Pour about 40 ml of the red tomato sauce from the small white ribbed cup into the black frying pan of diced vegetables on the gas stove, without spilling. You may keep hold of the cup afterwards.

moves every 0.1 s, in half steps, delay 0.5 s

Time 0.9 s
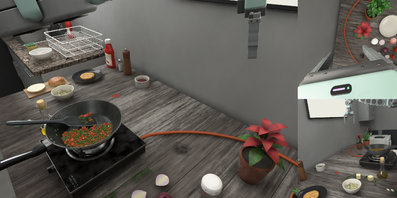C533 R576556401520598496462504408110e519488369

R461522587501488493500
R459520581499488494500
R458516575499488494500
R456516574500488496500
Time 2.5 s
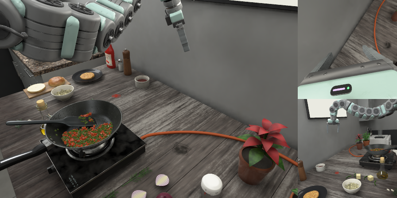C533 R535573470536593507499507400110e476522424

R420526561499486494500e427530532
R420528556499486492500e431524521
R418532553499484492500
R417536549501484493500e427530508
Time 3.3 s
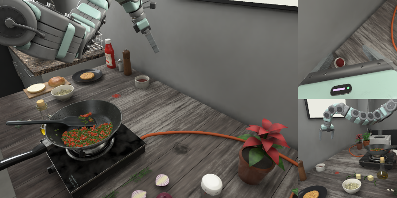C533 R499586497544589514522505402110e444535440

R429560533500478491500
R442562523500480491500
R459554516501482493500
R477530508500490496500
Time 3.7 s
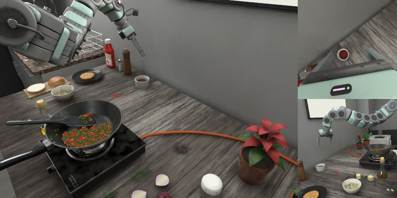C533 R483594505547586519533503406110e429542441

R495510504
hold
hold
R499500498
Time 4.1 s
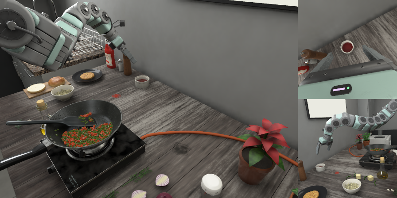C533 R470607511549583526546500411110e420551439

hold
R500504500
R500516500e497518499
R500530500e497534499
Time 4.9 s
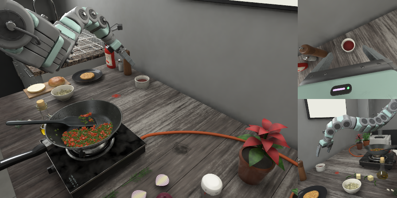C533 R470610511550583527547500412110e419553438

R502544499e499544498
R500532500e497536499
R498518501e497524499
R500506500
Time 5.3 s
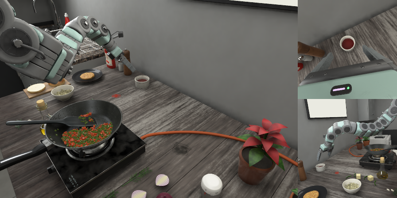C533 R470620511550583527547500412110e419564438

hold
hold
hold
R519516509
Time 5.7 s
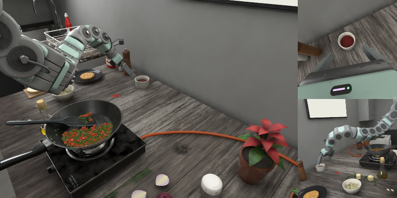C533 R470628511550583527547500412110e419571438

R538530518502498499500
R552538523
R550544524
R551546528
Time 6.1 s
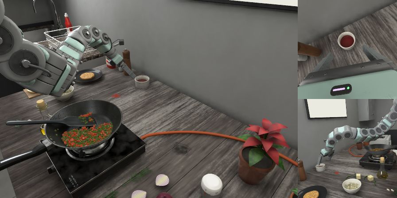C533 R470627511550583527547500412110e419571438

R547552523
R542548521
R534544518
R525534513
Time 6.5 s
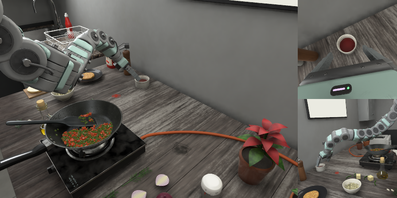C533 R479635516550582527548500412110e430573442

R517522508
R508514503
hold
hold
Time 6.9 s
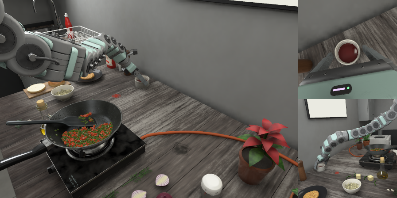C533 R488646520550582527548500412110e442570448

hold
R500500500
hold
R500500500500500500465
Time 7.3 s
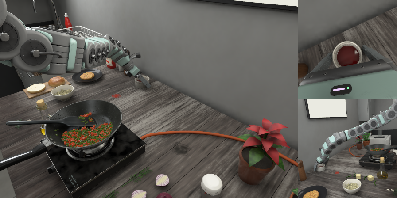C533 R490649521550582527548500412110e444569450

hold
hold
hold
hold
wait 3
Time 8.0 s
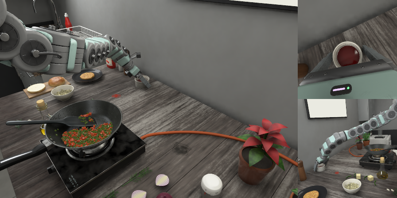C533 R490649521550582528548500412108e444569450

R500488500
R500468500
R500446500500502500500e496486491
R498428496500508500500e491476493
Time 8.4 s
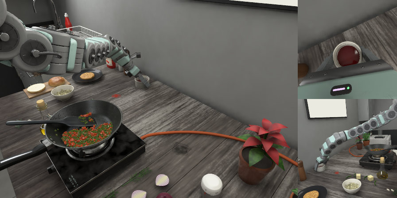C533 R490649521550582528548500412089e444569450

R491418493500512500500e483470501
R490412491498516501500e478462510
R484412489498520501500e472460516
R480410489499522498500e470452517
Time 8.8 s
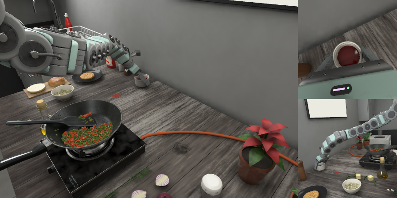C533 R490642521550582527548500412089e444567448

R471416482499522498500
R466416478499524498500
R455426472498526501500
R444436467498528501500
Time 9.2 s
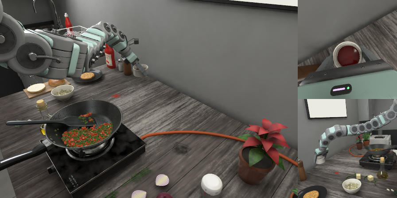C533 R488624519552583522538501407089e440560449

R444454466497526499500
R451472471497522499500
R467488479497514499500
R485494491500506500500
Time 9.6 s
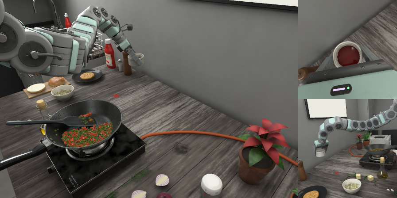C533 R481607515555582513522501402089e432551451

R495498498500502500500
hold
hold
hold
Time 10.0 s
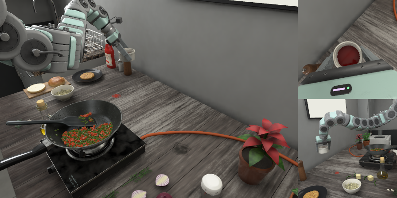C533 R471600508557582504506500400089e424547452

hold
B497498500
B490494500
R499500498 B483489500
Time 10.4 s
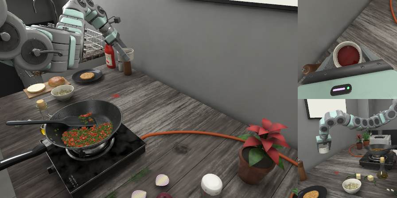C533 R470600508557582503506500400089e423547452

B477485500
B471481500
B465478500
B459475500
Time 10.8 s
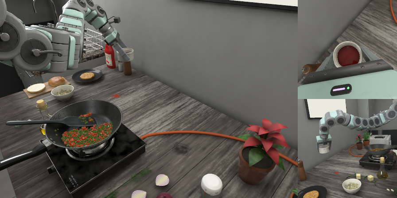C533 R470600506557582503505500400089e423547450

B455471500
B451468500
B448467500
B445466500
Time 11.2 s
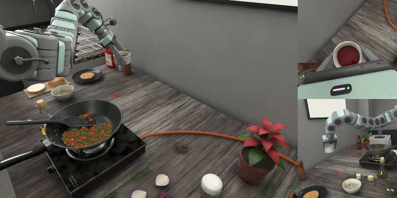C533 R465600489557582503506500400089e419547435

B443464500
B442463500
B442463501
B443463501
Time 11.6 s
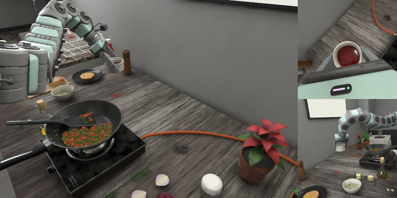C533 R458600463557582503506500400089e412547411

B444464500
B446466500
B449468500
B453470500
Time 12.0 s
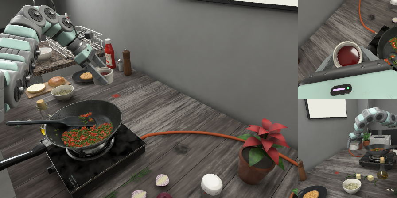C533 R450600437557582503506500400089e403547381

B457472500
B461475500
B467479500
B473483500
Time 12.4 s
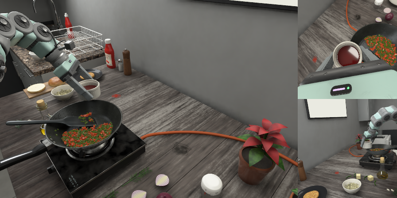C533 R441601406557582503506500400089e395547353

B479487500
B485491500
B492495500
hold
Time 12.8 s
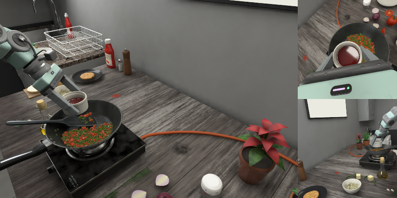C533 R437601389557582503506500400089e390547333

hold
hold
hold
R506502504506502513500
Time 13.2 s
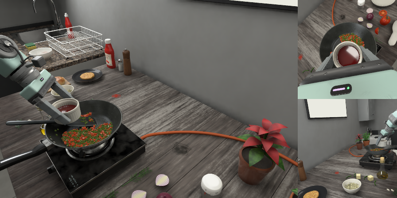C533 R434601381557582503506500400089e387547325

R510504509509502526500
R511504506511500530500
R503502503513500529500
R498506501513500529500
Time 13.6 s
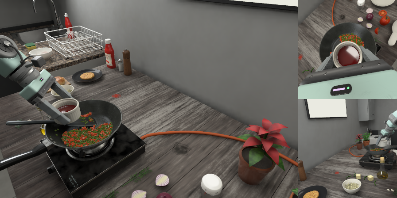C533 R434601382556583504506501400089e387547325

R501508502513500529500e556498478
R501508502513500529500e564492472
R500508500513500529500e562496473
R498508501512500528500e556500474
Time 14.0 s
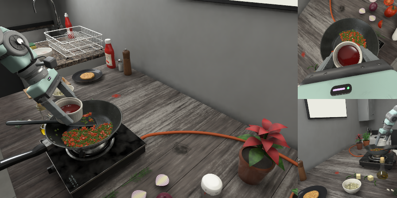C533 R436602383539592510504509401089e396547324

R500506500510500524500e552500475
R502504499508500518500
R500502500506500515500e533500486
R498500501505500511500
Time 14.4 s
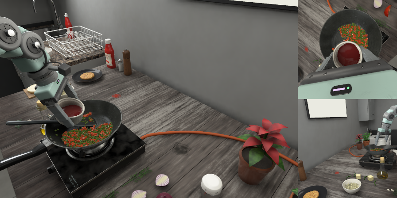C533 R436604383518597519501519402089e408547318

R501498502505500511500e526498489
R498500501505500511500
R502500499505500511500
R498502501505500511500e521504489
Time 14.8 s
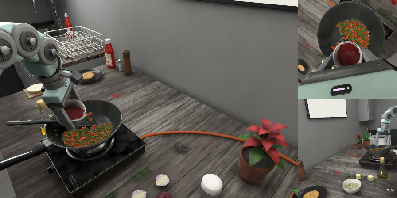C533 R436605383503597525497525403089e417547314

R501498502505500511500
R500498500505500511500e528498488
R499500498505500511500
R499498498505498511500
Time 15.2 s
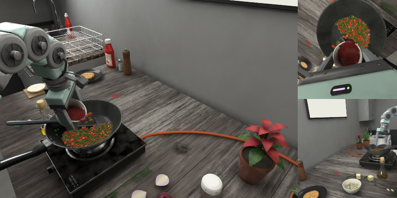C533 R435605383496596527496527404089e422548312

R500496500505500511500
R501494502505500511500e526500489
R500494500503500512500
R502494499505500511500e527498486
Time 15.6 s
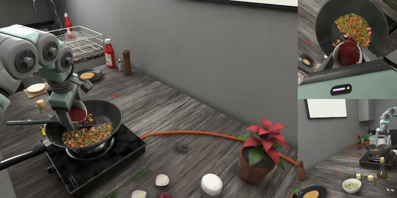C533 R435605383489594531493530405089e427548310

R500496500505500511500
R499496498505500511500e527498486
R501494502505500511500
R503494501505500511500e527496486
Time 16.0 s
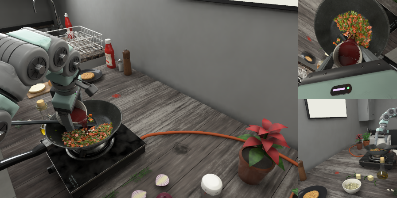C533 R435605383481592533491532406089e432548308

R500494500505500511500
hold
hold
hold
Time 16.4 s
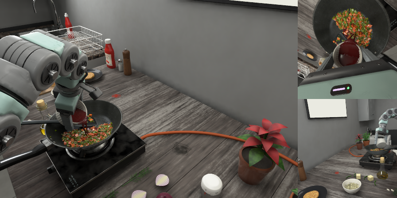C533 R435604383473589537488535407089e437548305

hold
hold
hold
hold
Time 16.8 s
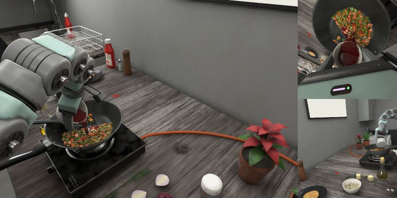C533 R435603383470587538486536408089e440549304

hold
hold
hold
hold
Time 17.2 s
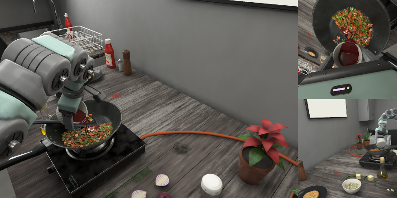C533 R435604383470587538486536408089e440548304

hold
hold
hold
hold
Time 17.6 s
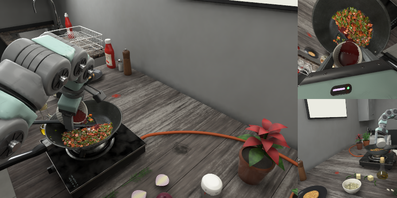C533 R435604383470587538486536408089e440548304

hold
hold
hold
R498504501494500487500e486482508
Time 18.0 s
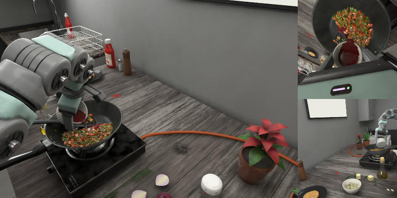C533 R435604383470587538486536408089e440548304

R498508501489500474500
R497504503489500470500
R502500504488500468500
R502500499487500469500
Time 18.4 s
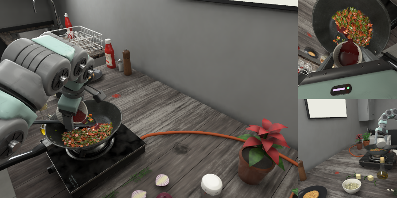C533 R435604383470587538486536408089e440548304

R500494500487500469500
R502492499487500469500
R498490501487500471500
R498488501487500471500
